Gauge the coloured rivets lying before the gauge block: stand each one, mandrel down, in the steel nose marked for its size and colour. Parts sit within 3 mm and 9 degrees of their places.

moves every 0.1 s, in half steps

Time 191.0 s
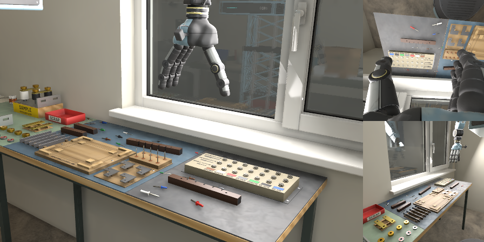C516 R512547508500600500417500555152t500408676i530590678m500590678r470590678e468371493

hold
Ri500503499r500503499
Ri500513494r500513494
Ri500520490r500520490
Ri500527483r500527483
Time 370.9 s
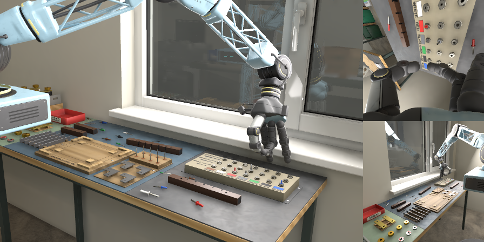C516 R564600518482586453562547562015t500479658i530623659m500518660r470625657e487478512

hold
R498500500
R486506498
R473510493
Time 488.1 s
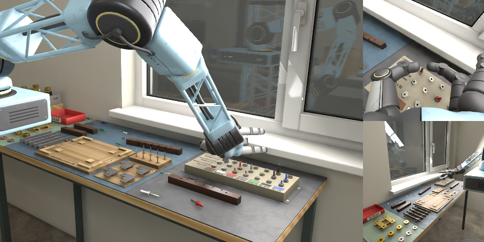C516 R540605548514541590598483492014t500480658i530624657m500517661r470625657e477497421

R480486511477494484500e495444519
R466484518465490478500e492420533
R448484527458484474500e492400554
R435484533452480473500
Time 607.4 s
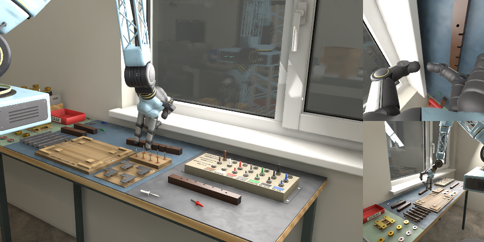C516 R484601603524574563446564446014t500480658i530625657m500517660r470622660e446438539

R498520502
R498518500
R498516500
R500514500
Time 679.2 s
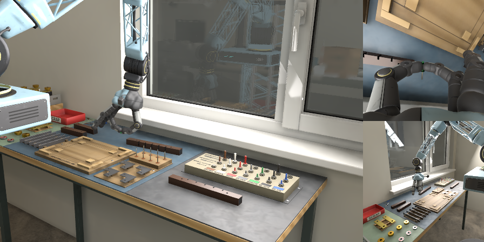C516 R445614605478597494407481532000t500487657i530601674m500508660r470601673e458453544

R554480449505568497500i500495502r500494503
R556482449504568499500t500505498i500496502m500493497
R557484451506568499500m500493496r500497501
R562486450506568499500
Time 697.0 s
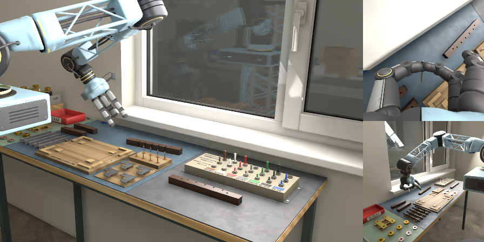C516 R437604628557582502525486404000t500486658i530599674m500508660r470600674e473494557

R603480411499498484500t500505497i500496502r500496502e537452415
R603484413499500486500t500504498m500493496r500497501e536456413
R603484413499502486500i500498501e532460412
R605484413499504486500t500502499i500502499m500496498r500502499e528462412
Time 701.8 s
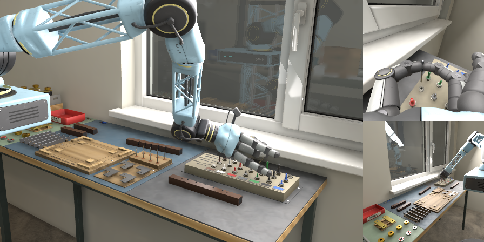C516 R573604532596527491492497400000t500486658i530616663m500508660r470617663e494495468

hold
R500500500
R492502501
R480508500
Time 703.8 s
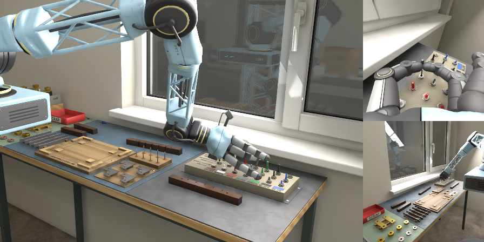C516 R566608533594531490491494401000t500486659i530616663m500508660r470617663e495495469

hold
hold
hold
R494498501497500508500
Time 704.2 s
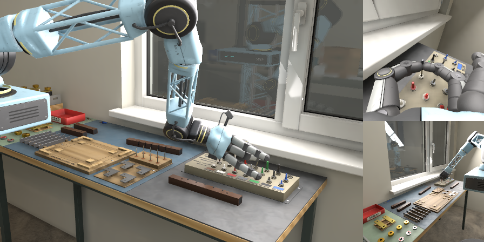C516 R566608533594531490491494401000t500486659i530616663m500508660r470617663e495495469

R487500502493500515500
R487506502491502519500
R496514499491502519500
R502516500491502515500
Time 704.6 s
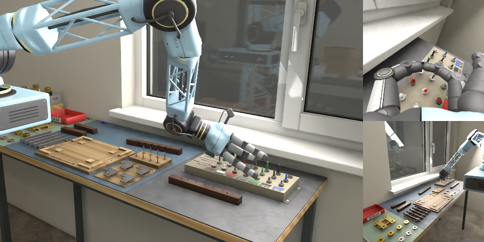C516 R564609533590541487491488401000t500486659i530616663m500508660r470617663e494491470

R500514498494500511500
R498510500
hold
R500502500
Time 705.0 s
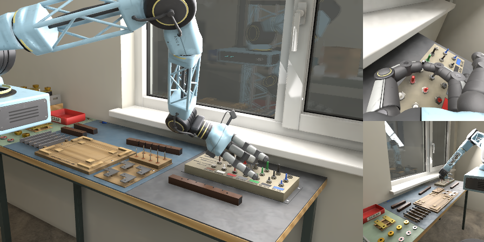C516 R564611533588545486492485402000t500486658i530616663m500508660r470617663e493490471

hold
hold
Rt500501499i500502499m500498499r500502498
R500502500t500500499i500499500m500499500r500499500
Rt500499500i500499500m500501500r500500501
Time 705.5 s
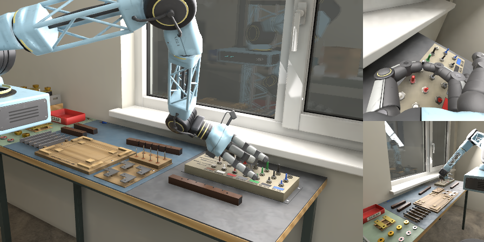C516 R564612533588545486492485402000t500485658i530616663m500508660r470617662e494491471

Rt500499500r500500501
Rt500498500m500502500
R500498500t500498500i500502499m500503500r500500499
R500490502t500495500i500503498m500507500r500503497
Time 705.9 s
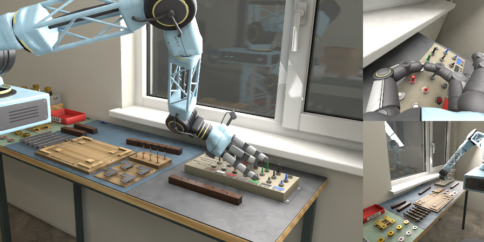C516 R564612533588545486492485402004t500484658i530617662m500511660r470617663e494491471

R497480504t500495500i500506496m500508500r500505496
R493468505i500506496r500506496
R493464505t500499500i500505497r500504497
R495472505e493482495
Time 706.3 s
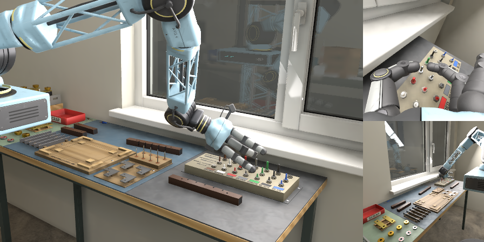C516 R563605534588545486492485401014t500480658i530625657m500518661r470624658e492486471

Rr500501499
R500500500
hold
Ri500500499
R492498497501496504500
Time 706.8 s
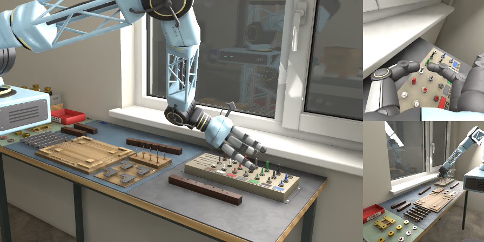C516 R563605534588545486492485402014t500480658i530624658m500518661r470624657e492485470

R479492492504486509500i500502498
R456486494505474517500
R432484506506462525500
R408486524504454533500
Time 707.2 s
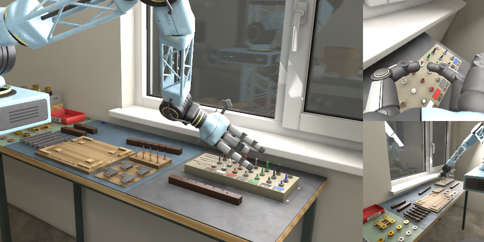C516 R555603534584554501509487401014t500480658i530623659m500518661r470624657e487476461

R388488537504450537500e442414447
R377490549501448541500e442412469
R374490557499450542500e445410500
R375490561495452542500e447406537
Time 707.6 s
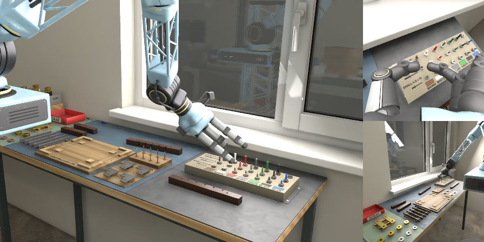C516 R532602543563573526544495410015t500480658i530623659m500518661r470624657e476460456

R375494565493454541500
R390496558491460537500e456418588
R418496548493470529500e464434587
R439498536492476523500e468446586
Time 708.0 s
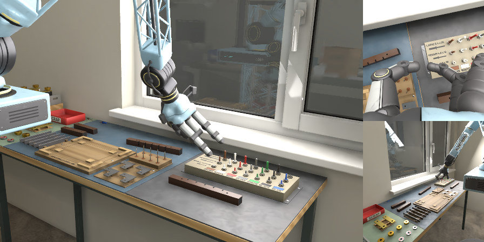C516 R509601555536586535566503425015t500480658i530623658m500518661r470624657e468444469

R448498531493480519500e465450595
R448498531493480517500
R452498530493482515500
R459498525494484513500
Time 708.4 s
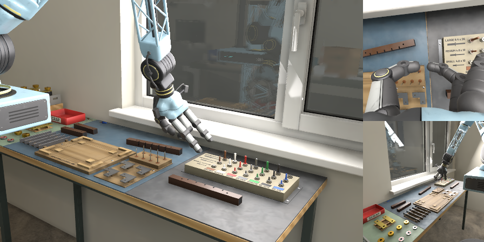C516 R499601561521591535575508434015t500480658i530623658m500518661r470624657e461436487

R463498524494486511500
R464500522492486511500
R463500524492486511500
R461500524492486511500e463486581
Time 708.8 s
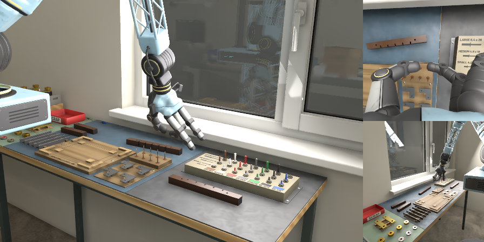C516 R492601565512594533580511441015t500480658i530623658m500518661r470624657e453431506

R457500527492484511500e465490571
R450500530490482512500e465494573
R443500536487480514500e465496573
R443500536487478514500e470500564
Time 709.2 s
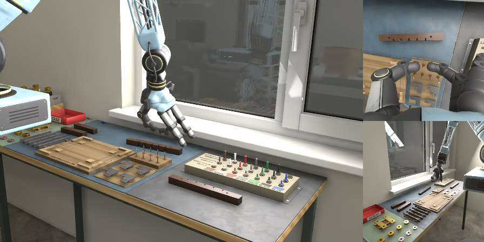C516 R481601572499596527586515451015t500480658i530623658m500518661r470624657e446429519

R431500547485472518500e474506564
R407502565478464520500e477512571
R391502576474458520500e483520572
R391504574473458517500e485526571
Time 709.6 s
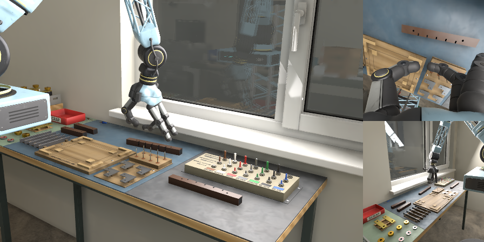C516 R463601583482598512593521469015t500480658i530623658m500518661r470624657e442431533

R396502571475458516500e485530574
R396504573474458512500e482534580
R395504577474460510500
R395504579475460506500
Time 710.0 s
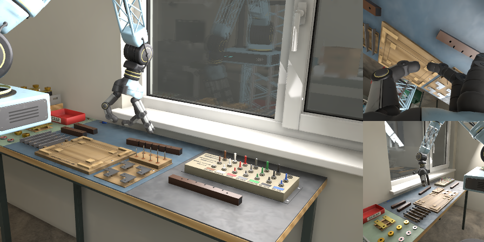C516 R444602596474596490596525490015t500480658i530623658m500518661r470624657e437438549

R393504578477460504500
R388506582480460500500
R386506583484464499500
R385506587492468499500e436536574
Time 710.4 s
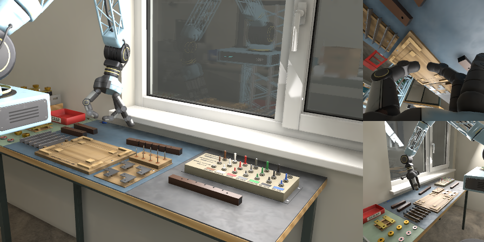C516 R419603613479592467595527515015t500480658i530623658m500518661r470624657e423446568

R385506585502472498500
R389508586508474499500
R390508590510476500500
R405510589510480500500
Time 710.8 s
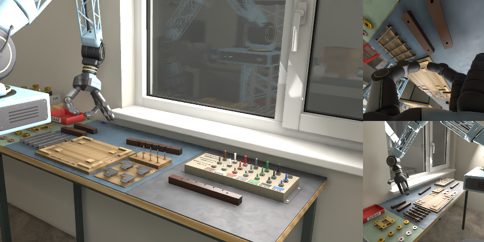C516 R396604631487593466591525533015t500480658i530623658m500518661r470624657e410452580

R422512582510486500500
R454512565510492500500e479528527
R479512551508498501500
R499506528506500501500
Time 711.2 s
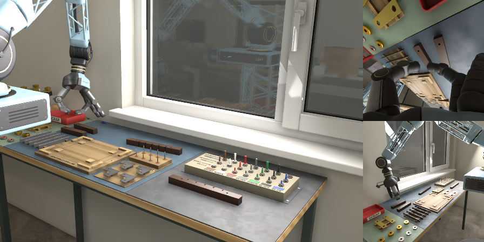C516 R385607645490595470588523541015t500480658i530623658m500518661r470624657e404458586

R502502511
hold
hold
hold
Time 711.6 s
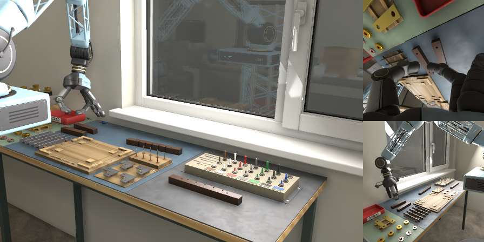C516 R385607647489595471588523542015t500480658i530623658m500518661r470624657e404458587

hold
R490506521
R480516541
R472522552
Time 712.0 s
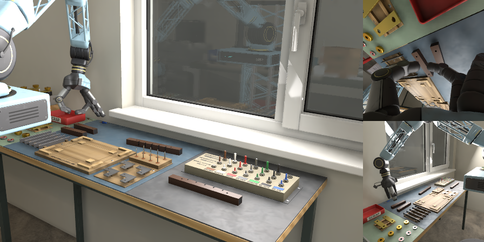C516 R383608650489595472588523542015t500480658i530623658m500518661r470624657e403461589

R473522550
R475518550
R479520547
R492526533
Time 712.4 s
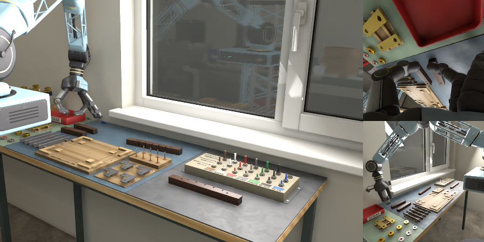C516 R378612661489595471588523542015t500480658i530623658m500518661r470624657e399470595

R508528514
R514526502
R512518500
R506514499
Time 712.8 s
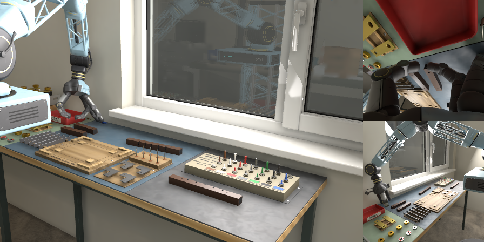C516 R379617663489595471588523542015t500480658i530623658m500518661r470624657e400474597

R504512501
R502508500i500502498
Ri500502498
hold
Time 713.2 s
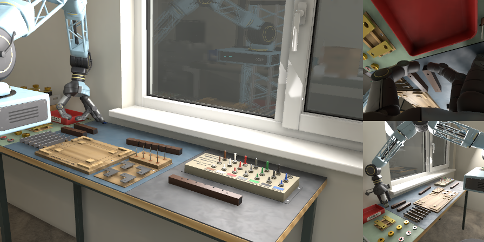C516 R380619663490596472588521542015t500480658i530624658m500518661r470624657e399474597

Ri500503497
hold
R500496498
R500486498i500503496
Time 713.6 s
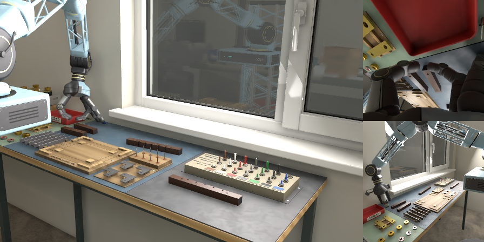C516 R380618663490596472588521542015t500480658i530624658m500518661r470624657e399474597

R510478490
R529480473
R537490466i500504496
R524500478
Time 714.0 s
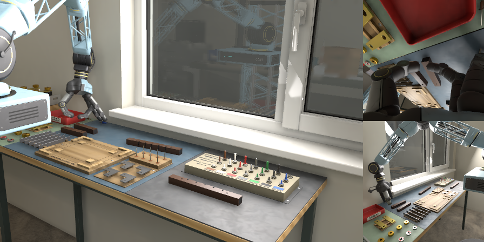C516 R385615658489595472588522542015t500480658i530622659m500518661r470624657e402470594

R503508492
R498510502
R508506491i500504496
R519502475i500504496e520490489
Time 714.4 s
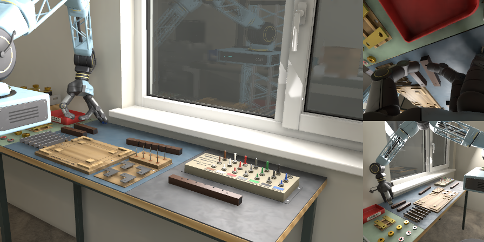C516 R385617657489595472588522542015t500480658i530623659m500518661r470624657e403470594

R527502462i500505496
R530500459
R529500461
R529500463i500499500
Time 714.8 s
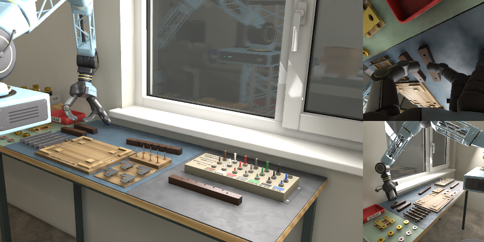C516 R391617650489595472588522542015t500480658i530627655m500518661r470624657e407466591

R529500463i500498502
R527498462
R527498462i500498502
R527500460
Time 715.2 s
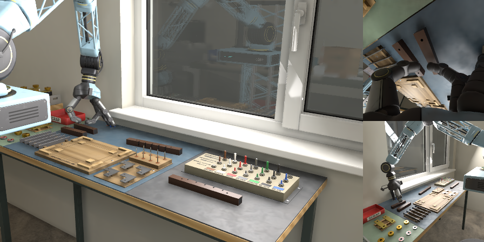C516 R397617642489595472588522542015t500480658i530625656m500518661r470624657e411462587

R527500462
R527500462i500499501
R529500463
R527500460
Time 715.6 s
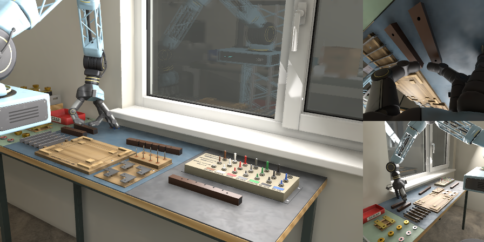C516 R402617635489595472588522542015t500480658i530625656m500518661r470624657e414459584

R529498461
R529500461
R521498471e521492485
R511496486
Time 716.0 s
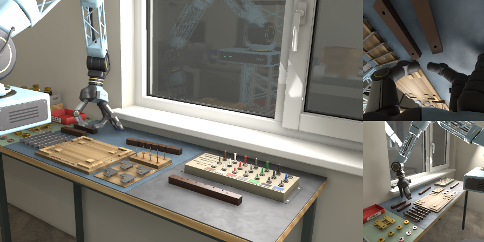C516 R408616627490595472588522542015t500480658i530625657m500518661r470624657e417456580

R499490496
R490482498
R488472500
R491466503
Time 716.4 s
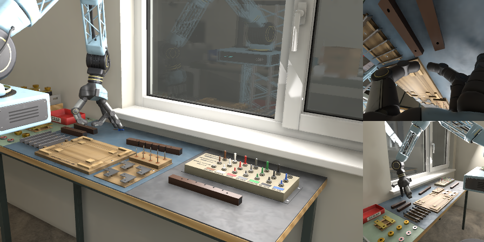C516 R407613627489595472588522542015t500480658i530624657m500518661r470624657e417453579

R495464505
R497464506
R499470506
hold
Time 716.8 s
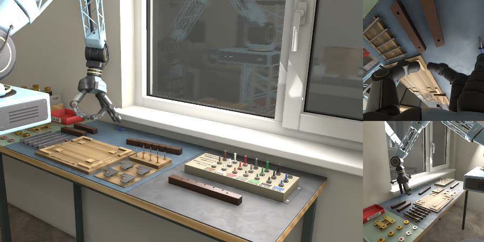C516 R406606628489595472588522542015t500480658i530624657m500518661r470624657e415449576

hold
hold
hold
R515512495502488500500
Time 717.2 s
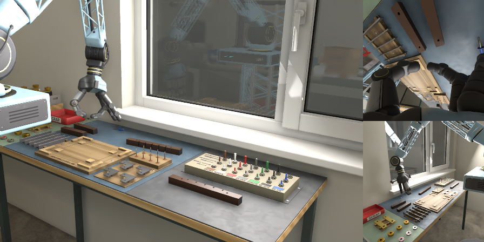C516 R406606628489595472588522542015t500480658i530624657m500518661r470624657e415449576

R530526491504476499500
R539534489504470499500
R540534491507470497500
R542534493507470497500
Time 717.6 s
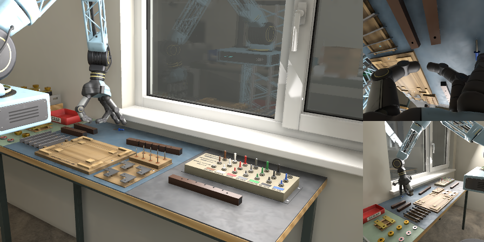C516 R413612626495596473579520558015t500480658i530624657m500518661r470624657e418452577

R540532495507472497500
R531530499502480498500
R518524503
R509518506
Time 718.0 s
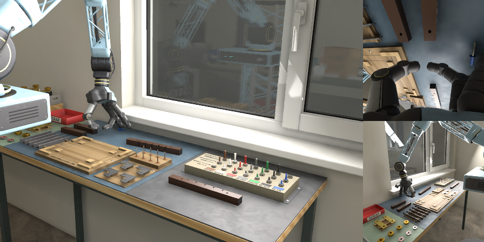C516 R419617626500597475570518569015t500480658i530624657m500518661r470624657e420455579

R506512503
R503506496
R497504491
R495500485
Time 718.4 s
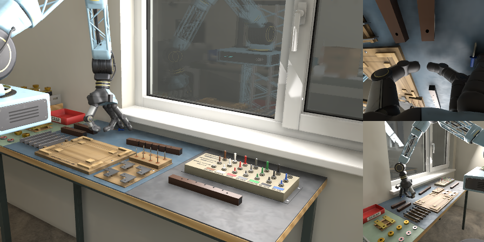C516 R420620626500597475570518569015t500480658i530624657m500518661r470624657e420456579

R493500481
R492498478
R492500478e502490490
R489498480e501492492
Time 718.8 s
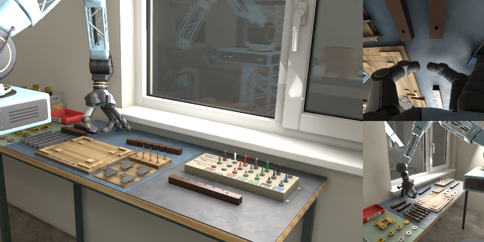C516 R418620622500597475571518569015t500480658i530624657m500518661r470624657e420454578

R489500480500500500500
R485498483
R482500485
R482500487
